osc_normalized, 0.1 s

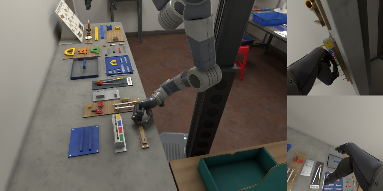R 427 -43 469, 0 0 -100, 100 0 0, 96, tips 15 -12 123, 21 106 124, 4 106 125, -13 107 122, -28 104 102. L 244 222 32, 8 94 -33, -100 9 1, 0, tips 18 -39 105, 19 -51 107, 6 -43 71, -10 -40 62, -21 -40 56. Base. Camera 187 850 700, 5 -78 -62, -100 -7 0

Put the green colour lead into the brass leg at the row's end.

[0.000, 0.000, 0.000, 0.000, 0.000, 0.000, -1.00, 0.000, 0.000, 0.000, 0.000, 0.000, 0.000, 0.000, 0.000, 0.000, 0.000, 0.000, 0.000, 0.000, 0.000, 0.000, 0.000, -0.001, 0.024, 0.000, 0.000, 0.000, 1.00, 0.000, 0.000, 0.000, 0.000, 0.000, 0.000, 0.000, -0.001, -0.010, 0.000, 0.000, -0.009, 0.000, 0.000, 0.000, 0.000, 0.000, 0.000]
